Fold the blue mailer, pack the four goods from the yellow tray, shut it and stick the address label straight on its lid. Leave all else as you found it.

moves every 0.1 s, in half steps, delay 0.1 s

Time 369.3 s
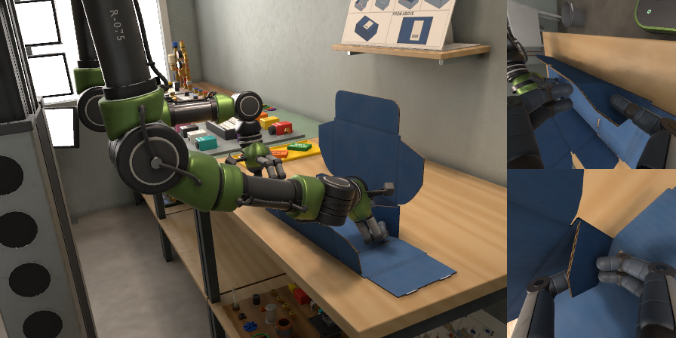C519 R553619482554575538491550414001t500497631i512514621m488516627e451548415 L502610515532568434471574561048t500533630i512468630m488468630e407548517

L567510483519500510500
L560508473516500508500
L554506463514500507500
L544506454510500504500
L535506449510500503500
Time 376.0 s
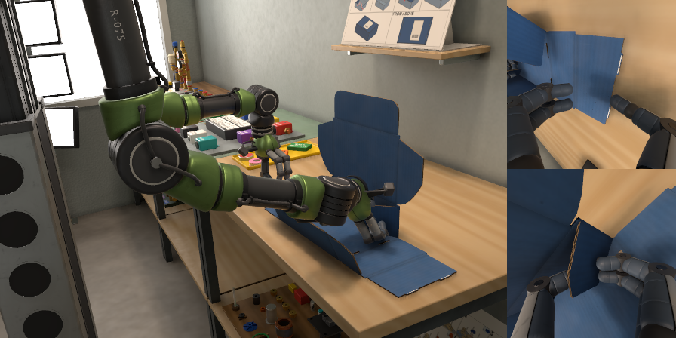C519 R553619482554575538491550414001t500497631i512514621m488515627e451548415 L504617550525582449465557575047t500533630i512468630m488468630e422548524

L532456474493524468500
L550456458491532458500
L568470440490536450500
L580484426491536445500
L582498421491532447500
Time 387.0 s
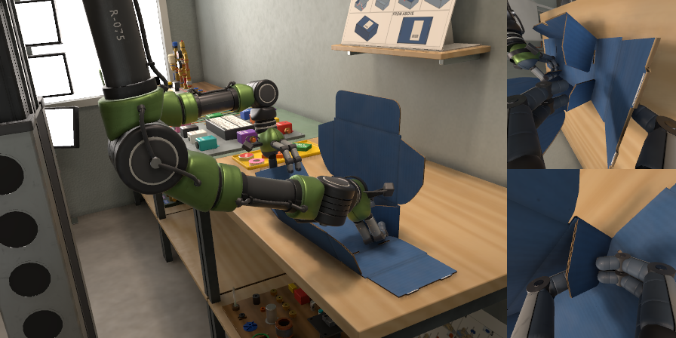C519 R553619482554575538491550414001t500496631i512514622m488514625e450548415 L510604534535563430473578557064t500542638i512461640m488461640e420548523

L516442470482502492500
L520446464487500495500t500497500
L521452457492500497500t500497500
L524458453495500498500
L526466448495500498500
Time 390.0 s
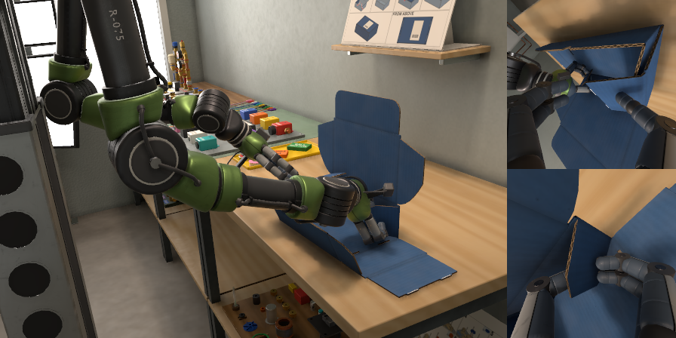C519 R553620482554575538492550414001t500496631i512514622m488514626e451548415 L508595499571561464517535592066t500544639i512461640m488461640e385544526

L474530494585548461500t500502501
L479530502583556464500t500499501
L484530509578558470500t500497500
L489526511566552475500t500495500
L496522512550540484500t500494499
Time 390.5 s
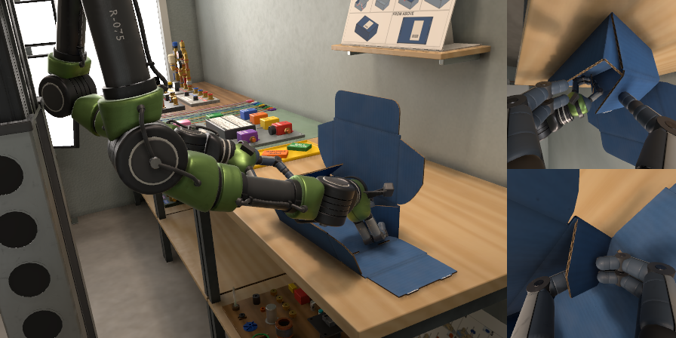C519 R553620482554575538492550414001t500496631i512514622m488514626e451548415 L504601499577558473551471581069t500546640i512461640m488461640e380541535

L510516513530526490500t500493499
L527510517t500493499
L538508519t500494500
L545506520t500496500
L539508516496498502500i500501500
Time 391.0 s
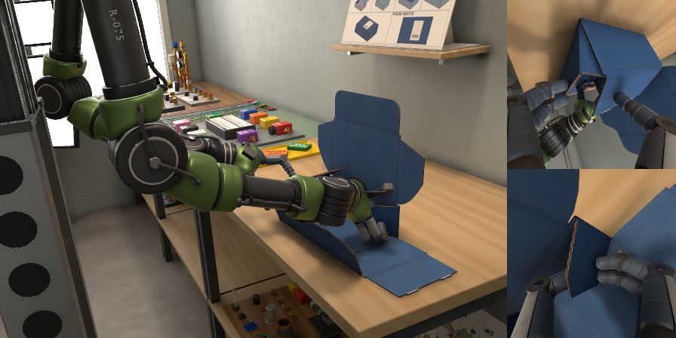C519 R553620482554575538492550414001t500496631i512514622m488514626e451548415 L507602502576558472557458571061t500539639i512460640m488462640e380541531

L531514511493494505500
L522520502485488506500
L519526494478482509500m500496501
L516526491476480510500t500500501m500493502
L513526490479482511500t500501500m500491503
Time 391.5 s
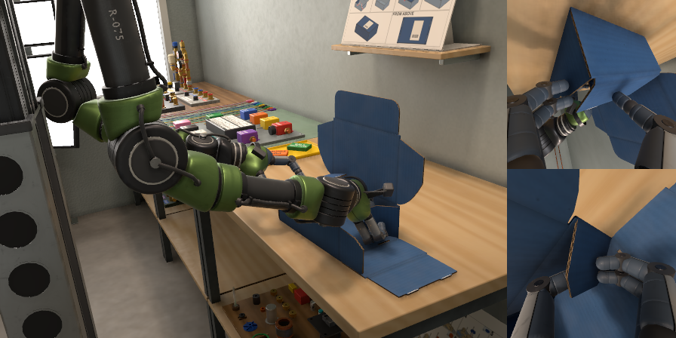C519 R553620482554575538492550414001t500496631i512514622m488514626e451548416 L511604503577558472553468578056t500538639i512461640m488468637e384543528

L510524494484486509500m500489504
L508522494490490506500t500502500m500487504
Lm500485505
Lt500502501m500484505
L506520500m500482505
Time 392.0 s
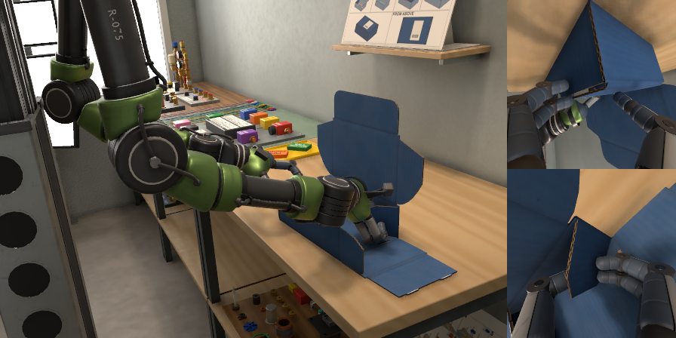C519 R553620482554575538492550414001t500496631i512514622m488514626e451548416 L512604501577557471549476584058t500539638i512461640m488467638e386544528

L504520500502498504500m500482505
Lm500481504
Lm500480504
Lm500479503
Lm500479503
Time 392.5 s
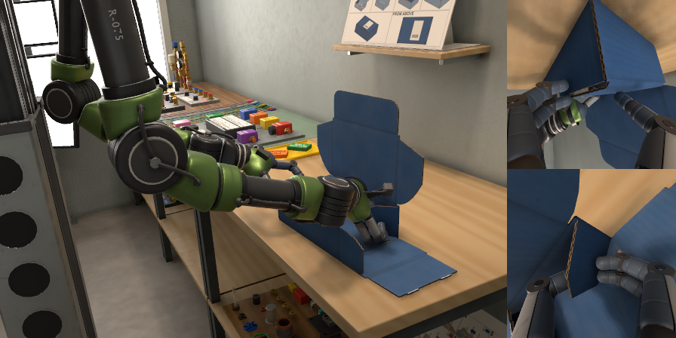C519 R553620482554575538492550414001t500496631i512514622m488514626e451548416 L513604501577557470549478585061t500541639i512461640m488465639e386544528

Lm500479503
Lt500499500m500479503
Lm500479503
hold
Lm500479502
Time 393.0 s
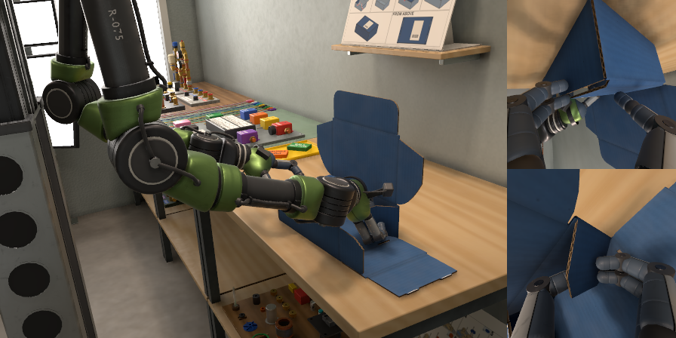C519 R553620482554575538492550414001t500496631i512514622m488514626e451548416 L513604501577557470549479585063t500541639i512460640m488462640e386544528

Lt500499500
L501520502
L501516502505500502500i500502500m500479502
L499512503506504504500
L497510503509510511500
L497510503516514519500t500498500
L499516503525518529500i500504500m500481501
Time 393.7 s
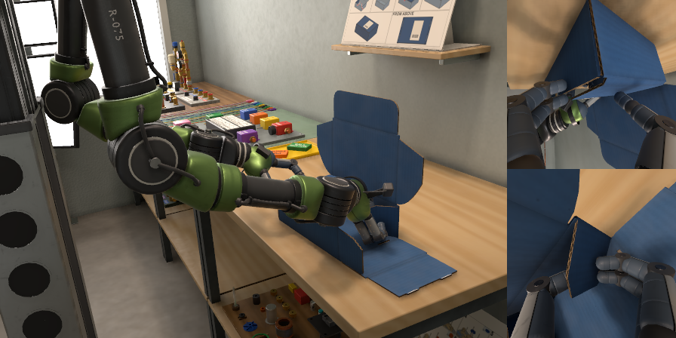C519 R553620482554575538492550414001t500496631i512514622m488514626e451548415 L512603501573560468553479582066t500541639i512457640m488458641e385544527

L502522504533516538500i500506499
L503530503537514548500i500509499m500485501
L504538505537510558500i500511499m500487501
L504544505532508569500i500512498m500488501
L500548506527508576500i500513498m500489502
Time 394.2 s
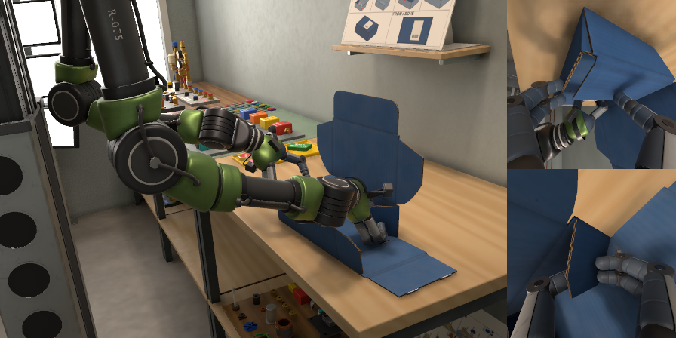C519 R553620481554575538492550414000t500496631i512514622m488514626e451548415 L513603500554580474564481575067t500540639i512455641m488456639e390545525

L497550510520510580500i500514498m500489503
L495546515513516583500i500515497m500490504
L492542518506522584500i500516497m500490505
L489534520497528583500i500517497m500490506
L489522520489528580500i500519497m500490507
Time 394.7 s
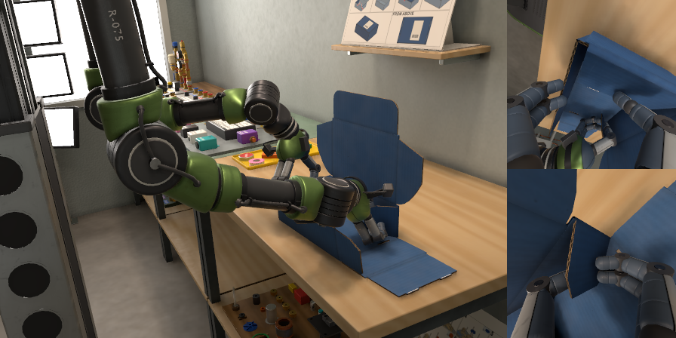C519 R553620481554575538491550414000t500496631i512513622m488514626e450548415 L514607501500597477571517568064t500539639i512455640m488460638e417548518

L495510515485512573500t500501500i500520497
L505504507487486564500i500519497
L514500498496454549500
L524496490508428531500t500502500m500488501
L533496485520408511500
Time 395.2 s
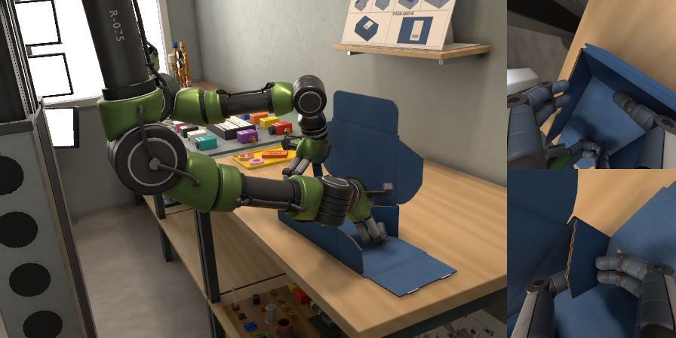C519 R553620482554575538491549414000t500496631i512514622m488514626e450548415 L514608503466588467553546571060t500539639i512466639m488458644e436545517

L531506487531398496500i500497501m500502498
L531512492538392482500t500502500i500489503m500509497
L531514496544390476500i500487503m500510497
L529514501542388470500t500502500
L529510508534386467500t500503500m500503499
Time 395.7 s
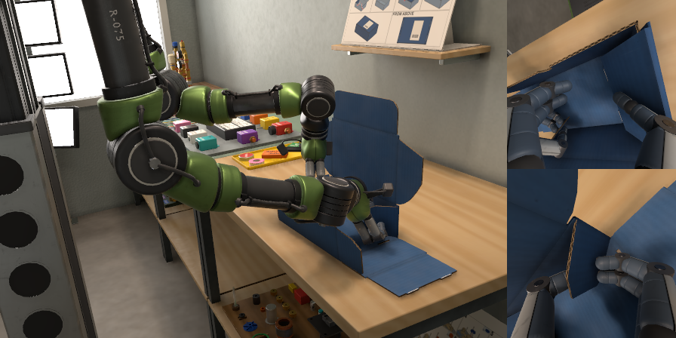C519 R553620481554575538491550414000t500496631i512514622m488514626e450548415 L521609500494596473495527596061t500539639i512464640m488459641e441544514

L527506513525384462500
L525502520515384457500
L522500523509384453500
L520498527504384451500
L514496529497386450500
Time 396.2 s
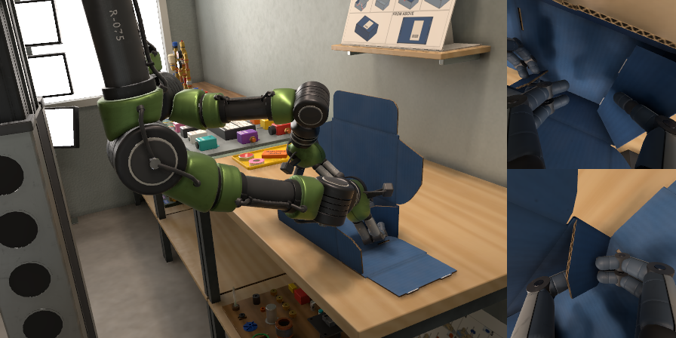C519 R553620481554575538491550414000t500496631i512514622m488514626e450548415 L527609503533595497434525571061t500540638i512461640m488461640e438545513

L505496533487390447500t500503501
L497498536479394444500
L492496538475396439500
L492496533475408443500
L492498527477426455500
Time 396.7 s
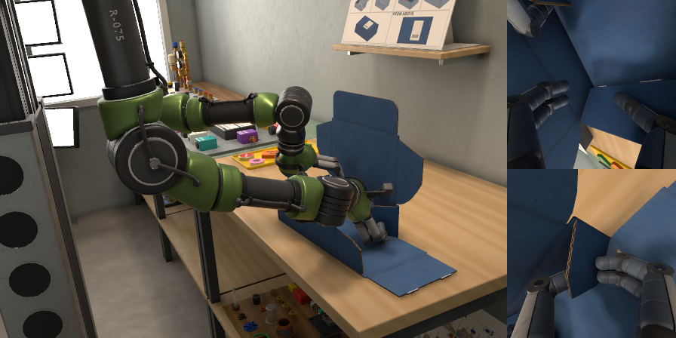C519 R553620481554575538491550414000t500496631i512514622m488514626e450548415 L528608509558578523418557510062t500540639i512461640m488461640e429547515

L495498519483448468500
L497500514489466479500
L499502509495480487500
hold
hold
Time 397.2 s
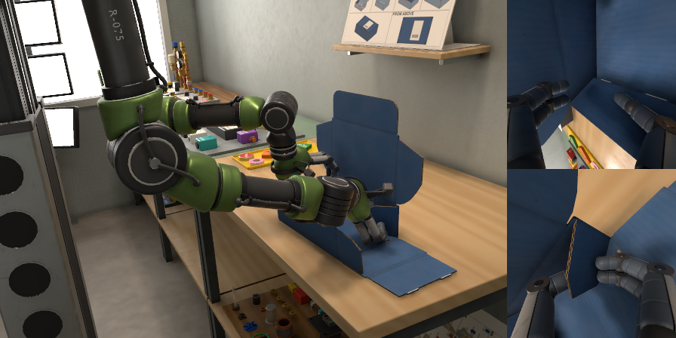C519 R553620481554575538491550414000t500496631i512514622m488514626e450548415 L527607513563570535433571479063t500541639i512461640m488461640e421548517

L503502503t500501500
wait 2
L501504502500498500500
L499506503502496499500t500499500
L497516508506486500500
L494524511510478498500
L493526516510476498500
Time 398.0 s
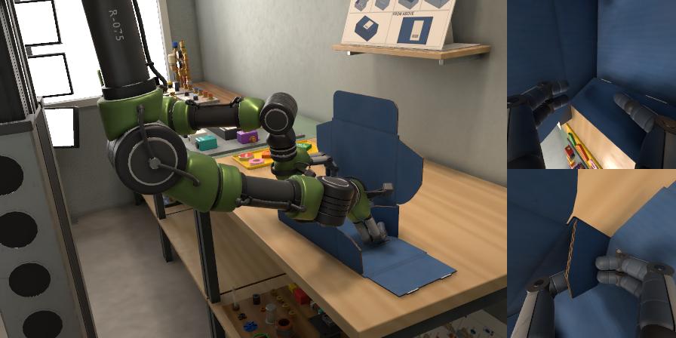C519 R553620481554575538491550414000t500496631i512514622m488514626e450548415 L527608513562569538434572478062t500540639i512461640m488461640e421548517

L491520521508480499500
L488512524506486500500
L487506527
L489502526502494499500t500502501
L491500521
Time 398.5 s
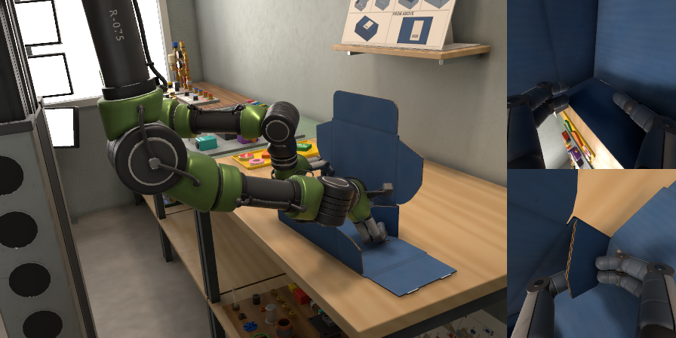C519 R553620481554575538491550414000t500496631i512514622m488514626e450548415 L525611517557566549437573474061t500539639i512461640m488461640e422548517

L493498516t500501500
L495496513
L496496510
L495496509m500502499
Lm500501500
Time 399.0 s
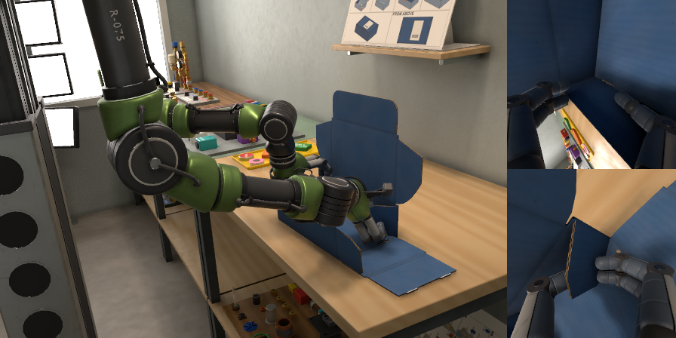C519 R552620482554575538491550414000t500496631i512513622m488514626e450548415 L524610519557566549439574472064t500542639i512461640m488460640e421548517

Lt500498499
L496498506t500497499
hold
Lt500497499
hold
L496500506502502504500t500496500
L496500506500502506500t500496500
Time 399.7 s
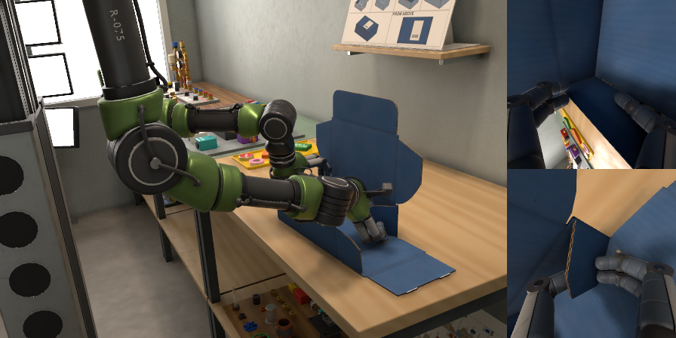C519 R552620482554575538491550414000t500496631i512513622m488514626e450548415 L524610519557566549439574472063t500542639i512461640m488461640e420548517

L497500508497504510500
L499502509495504515500
L499502509492506518500t500496499
L499506509491504521500
L497510510491504521500m500501500
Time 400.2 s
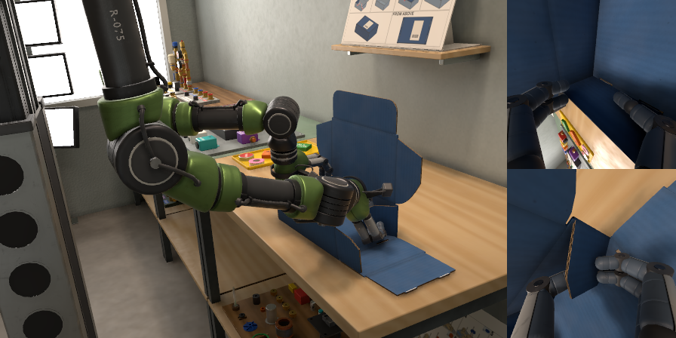C519 R552620482554575538491550414000t500496631i512513622m488513626e450548415 L524610519553571546434569470062t500539639i512461640m488459640e423548517

L497516508491504521500m500502500
L497520508492504518500t500499500m500504500
L497526508492504518500m500506501
L497532508492502518500t500501500m500509502
L499532507492502518500t500502500m500511503
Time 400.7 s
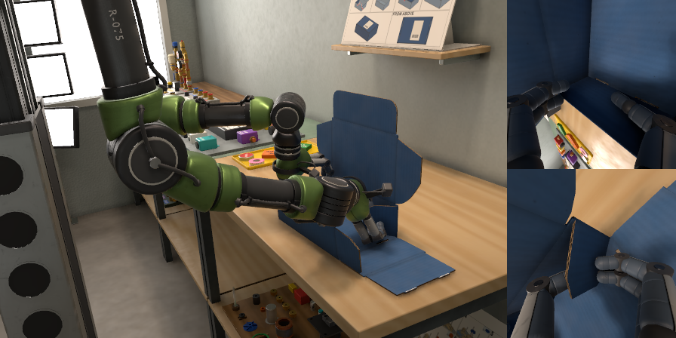C519 R552620482554575538491550414000t500496631i512513623m488514626e451548415 L524611519549577542429563468062t500536639i512461640m488453638e426547517

L499532509t500503500m500514503
L500530511t500504500m500517503
Lt500504500m500519503
L500530511t500505500m500521504
Lm500523504
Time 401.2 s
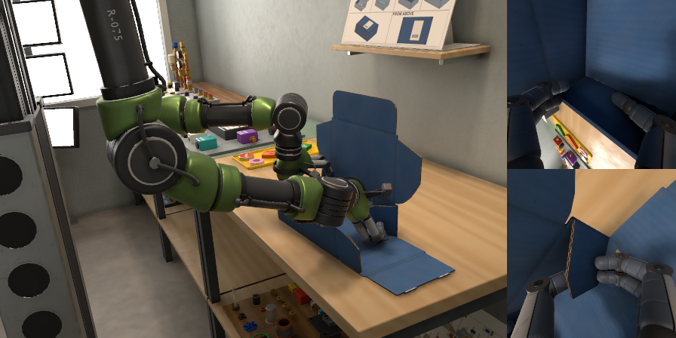C519 R552620482554575538492550414000t500496631i512513623m488514626e451548416 L524612519547578542427561468064t500538638i512461640m488451637e427547517

Lt500505501m500524504
Lm500526503
Lm500528502
Lt500503500m500529501
L502530510t500503500m500531501
L502526510m500532500
L503520507m500533500
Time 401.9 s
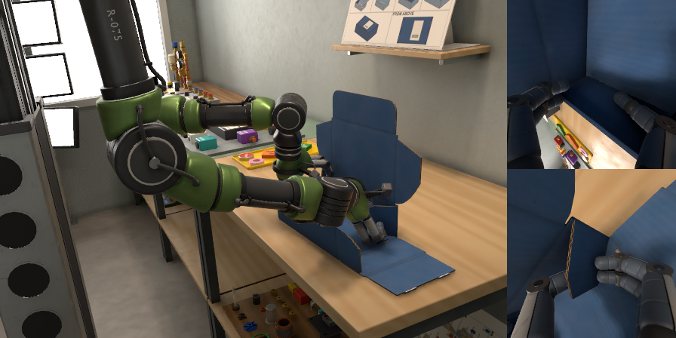C519 R552620482554575538492550414000t500496631i512513623m488514626e451548416 L524611519548577542428562469067t500541639i512461640m488453640e427547516

L503510503m500534499
L506498500492504512500t500501500m500534498
L507490495491504510500t500499500m500533496
L505484491492506506500t500498500m500532494
L502484488492506501500t500497500
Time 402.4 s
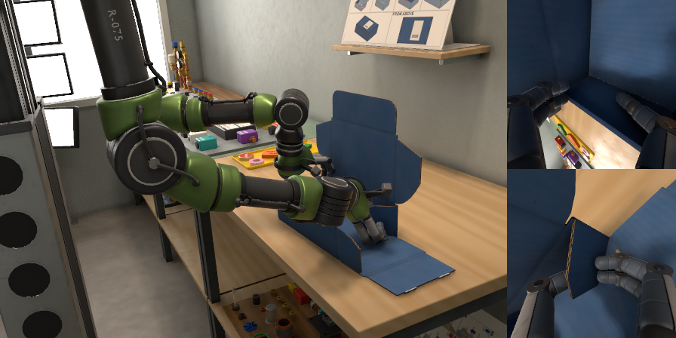C519 R552620482554575538491550414000t500496631i512513623m488514626e450548415 L525609519547578541427560468065t500543639i512461640m488461643e428547516

L500486489m500522493
Lm500513494
Lt500499500m500499498
L504498498m500486502
Lm500479504
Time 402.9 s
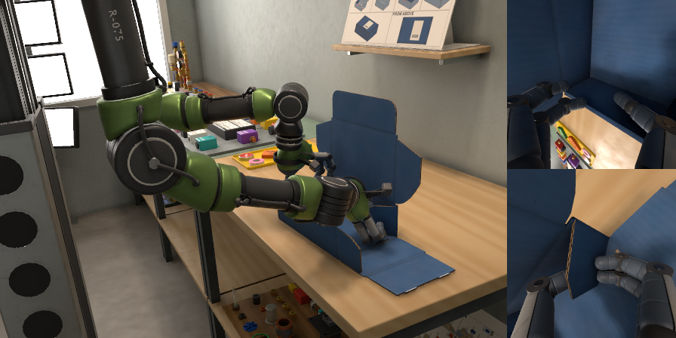C519 R552620482554575538491550414000t500496631i512513623m488514626e450548415 L525607517547580537426559468050t500541639i512461640m488486636e427547517

Lm500480503
hold
Rt500513490i500499503m500498500 L502502499497502499500
Rt500504497i500499501m500499500 L504504494496512500500m500497500
Rt500499500i500500501m500501500 L505506487494528502500
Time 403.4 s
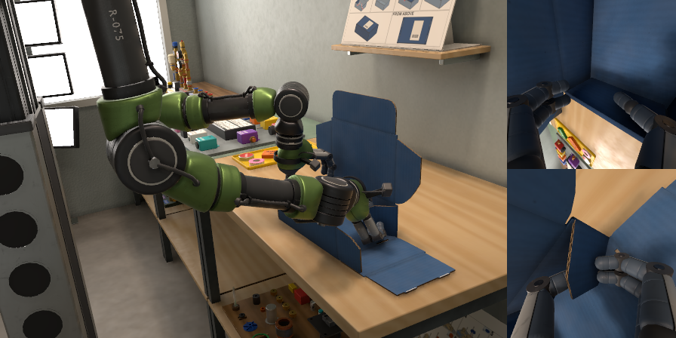C519 R552620482554575538491550414000t500496631i512513623m488514626e450548415 L525606517547580537426559468061t500540639i512461640m488463640e427547517

R498520501500500500500t500498500i500502501m500503501 L510508477491548504500
R499516503500502500500t500497500i500504501m500506502 L511512468487564505500
R500510504498502501500t500496499i500505500m500508503 L509514459485576506500
R499502503498502505500t500483497i500514506m500518507 L503516455487582505500
R498498501497500508500t500476498i500519517m500536521 L500518452490584506500
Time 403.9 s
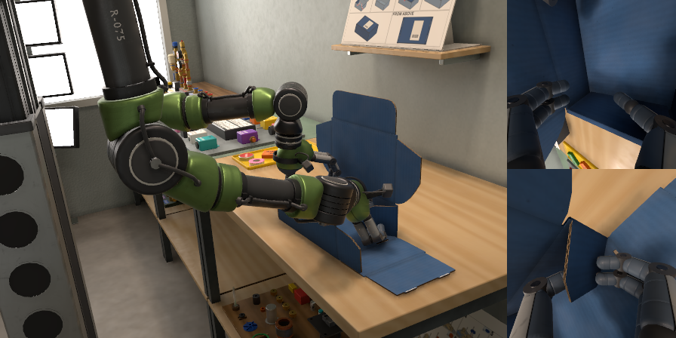C519 R552620482553577536490548413005t500492631i512516623m488512622e450548415 L527608512554583516418556489062t500540639i512461640m488462640e426547517

R497498497495496509500i500517514m500539521 L496520452493582505500
R495500487487486505500t500487500i500510507m500540516 L493524457494572502500
R494508479478472500500t500492500i500503498m500538507 L494530464496556502500
R493514468467454494500t500494500i500499494m500540504 L497538477498536501500
R493514462459440491500t500499500i500499496m500520502 L499542487
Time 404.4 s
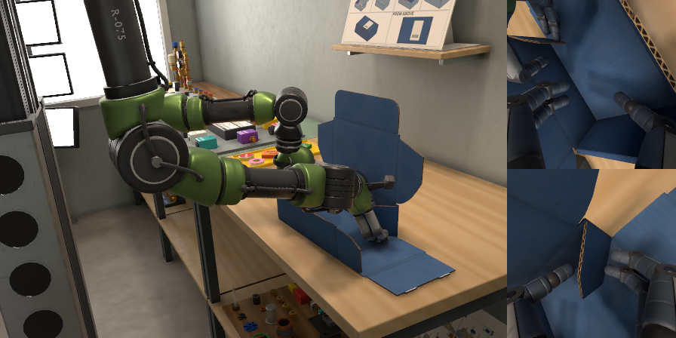C519 R552618482548581534493541409045t500468629i512534637m488526640e451548416 L526612503551584484421554528062t500540639i512461640m488462640e427547517

R491504458459434489500t500506499i500499502m500509500 L500540494
R491488458463438489500t500507498m500506499 L499532498
R487456464475456491500i500498503m500504500 L499522498
R485426474483472490500t500503498i500497499m500499498
R478420477485474478500t500502499i500496498 L501516497t500506502
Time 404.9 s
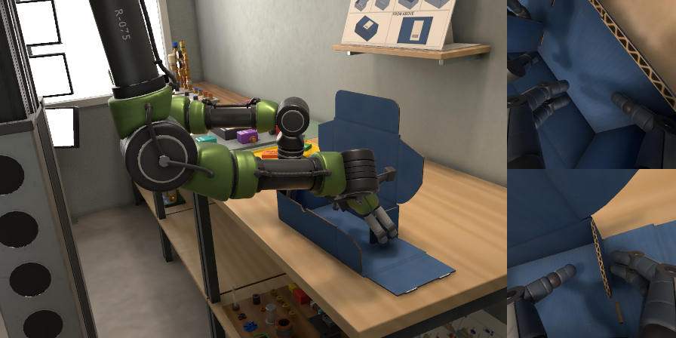C519 R550617475542586530531518407045t500472628i512533637m488534640e454548416 L526618501549585480423553535057t500535637i512461640m488462640e428547517

R475430476482464462500t500494502i500501496m500502496 Lt500508503
R473446472477450444500i500501495m500501493 Lt500509503
R473458470473440433500m500500493 Lt500510504
R472464468470434428500t500498501 Lt500511504
R474466468470428426500m500499497 Lt500513504
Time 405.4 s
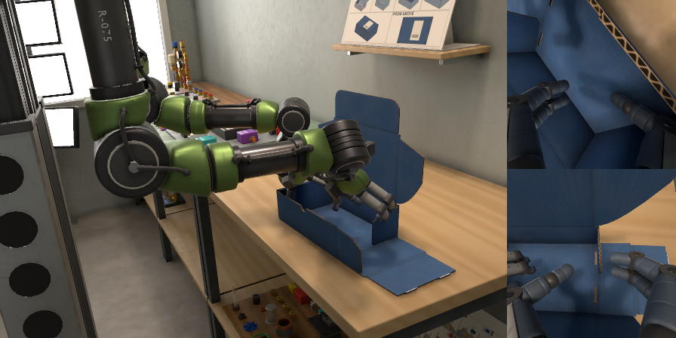C519 R546603470555577532556494417048t500467629i512531631m488533633e444548413 L526618501548585480422552535056t500535637i512461640m488462640e428547517

R473466466470424428500 Lt500513504
R473466466469422430500 Lt500514504
R475468465470420432500 Lt500515504
R475470465469418435500 Lt500516503
R472480464471414439500 Lt500516503
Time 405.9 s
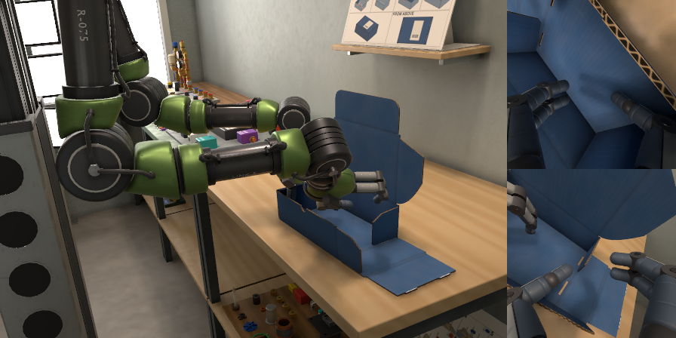C519 R541596464567555550574448457048t500467630i512532631m488532630e433547411 L526617501548585480422552536057t500536638i512461640m488462640e429547517

R468490463470410443500 Lt500517503
R465502462472408447500 Lt500517502
R465508462471406451500 Lt500518502
R465510462473404455500 Lt500518502
R463510463473402459500 Lt500518502
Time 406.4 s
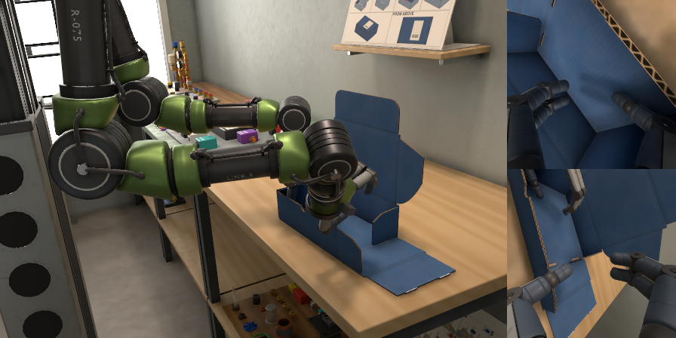C519 R534594457548544576556418512048t500467630i512532631m488532630e432547413 L526617501548585480422552536059t500537639i512461640m488462640e429547517

R463510463474400463500 Lt500519502
R463510463475398465500
R465514467476398469500 Lt500520502
R470518474479398474500
R477534490479402480500
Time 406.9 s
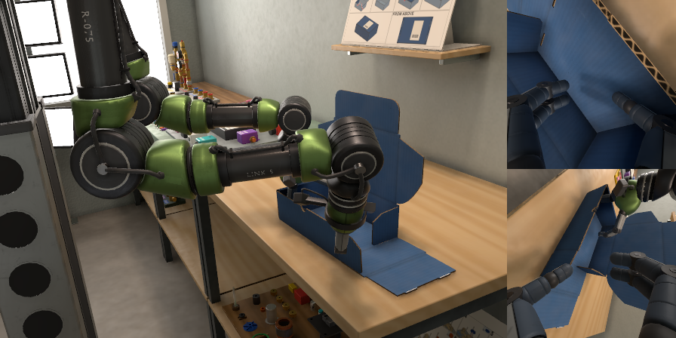C519 R526596450505551586512414550048t500467630i512532631m488532630e440548414 L526617501548586480422552536059t500538639i512461640m488462640e429547517

R483548507481412486500 Lt500520501
R488556518487436490500 Lt500521501
R491556521493462494500
R494544518
R495532513
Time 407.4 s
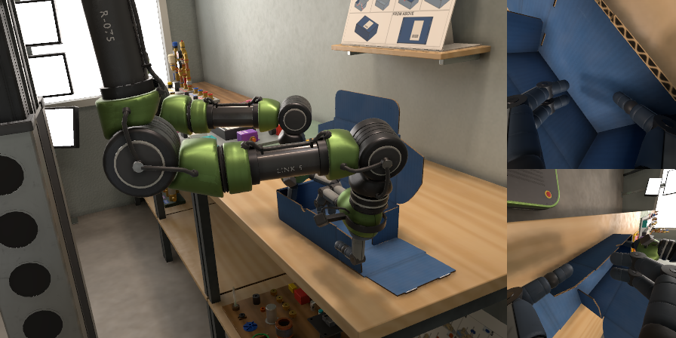C519 R522604450467561572475421555048t500467630i512532631m488532630e450548414 L526617501548586480422552536061t500539639i512461640m488462640e429547517

Lt500521501
R497508503498500501500
hold
hold
R501500502500500500500
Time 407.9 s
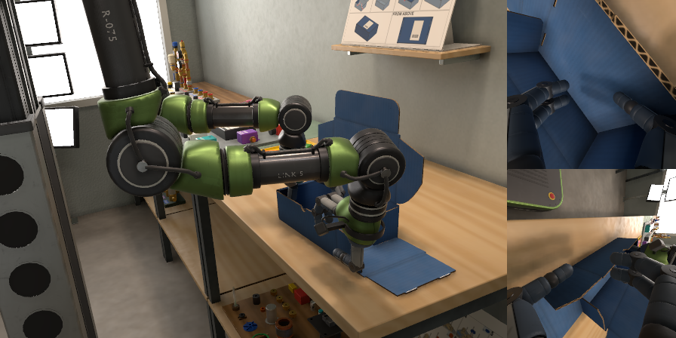C519 R521608452465562571473421555048t500467630i512532631m488532630e451548414 L526617501548585480422552536061t500540639i512461640m488462640e429547517

hold
Lt500521501
hold
R505500502
R514500503
R528502506497502499500
R544502512 Lt500522501
R556506520492502497500
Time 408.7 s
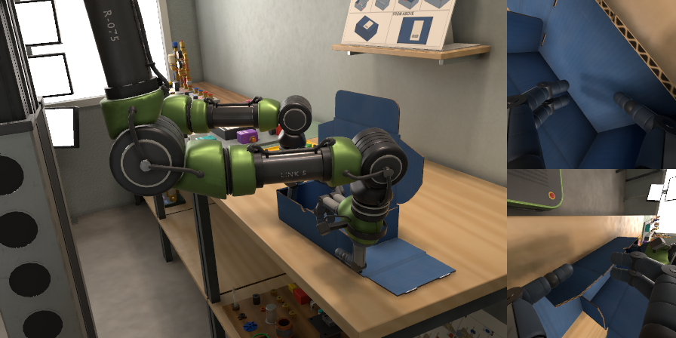C519 R522609452466562571473421556048t500467630i512532631m488532630e452548414 L526617501548585480422552535061t500540639i512461640m488462640e429547517

R558508530490500496500
R553514541484500493500
R545520553481500490500
R533524560480500489500
R523524566480500489500
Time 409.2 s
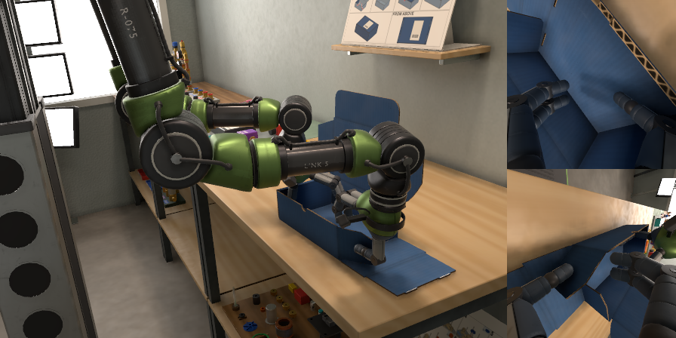C519 R533611457468568566471427561048t500467630i512532631m488532630e462547417 L527617501548585480422552536061t500540639i512461640m488462640e429547517

R508520568484500492500
R498514570486500493500
R484508567489500494500
R474506563491500495500
R464504554491500495500
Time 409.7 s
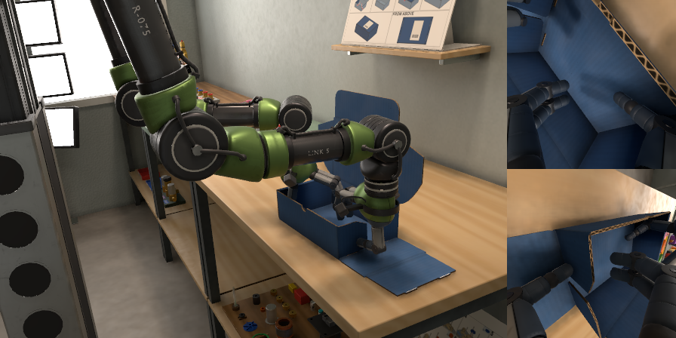C519 R535615470472577558467436569048t500467630i512532631m488532630e465546421 L527617501548586480422552535061t500540639i512461640m488462640e429547517

R455504544 Lt500522501
R455504533494500496500
R458504524495500498500
R469504515
R480504508497500499500
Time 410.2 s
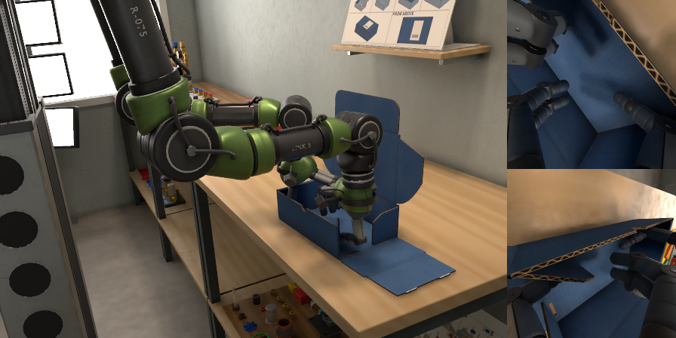C519 R527615479475581554465441572048t500467630i512532631m488532630e460547421 L527617501548585480422552535061t500540639i512461640m488462640e429547517

R494502502
R510500498500500500500
R527498487503500501500
R547496472506500504500
R555494454509500505500
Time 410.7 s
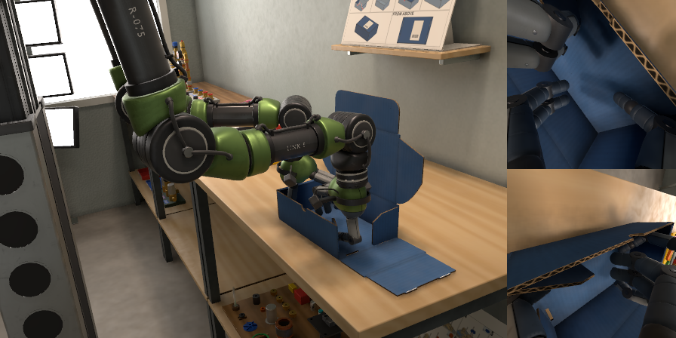C519 R526616479475581553465441573048t500467630i512532631m488532630e460547421 L527617501548585480422552535061t500540639i512461640m488462640e429547517

R554492437511500506500
R540488429511500506500
R523480430511500506500
R515464436510500503500
R515448442
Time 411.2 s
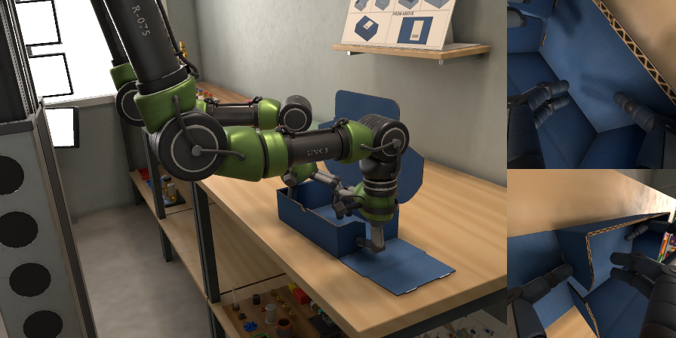C519 R535614468472576559467435568048t500467630i512532631m488532630e465546420 L527617501548586480422552535061t500540639i512461640m488462640e429547517

R530444436499500498500
R552450420494500496500
R574468407489502494500
R591492400487502495500
R595520405487500495500
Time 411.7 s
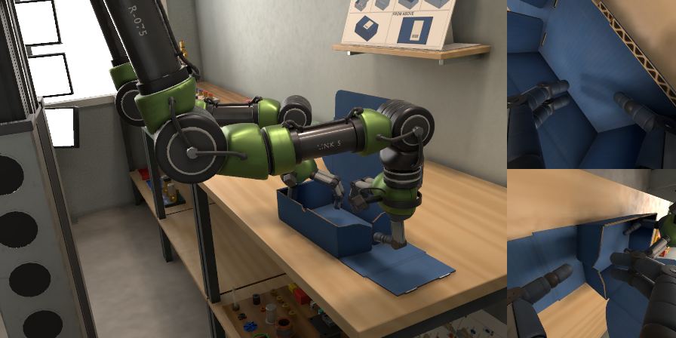C519 R542604454473576559467435568048t500467630i512532631m488532630e467546417 L527617501548585480422552535061t500540639i512461640m488462640e429547517

R589546416485500495500
R570560434487500495500
R545562458490500496500
R523552478492500497500
R509538490
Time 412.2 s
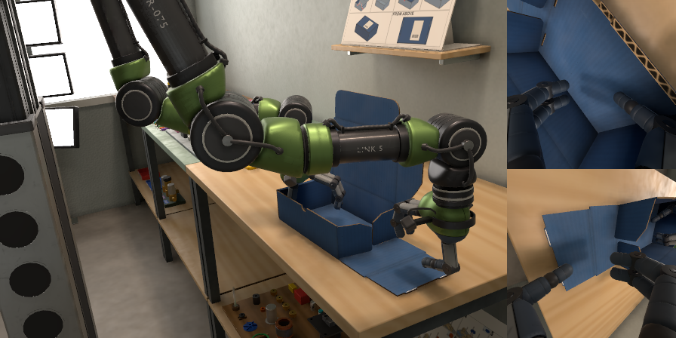C519 R558612438475581553465442573048t500467630i512532631m488532630e481542416 L527617501548586480422552535061t500540639i512461640m488462640e429547517

R503524497495500498500
R500514500
hold
hold
hold
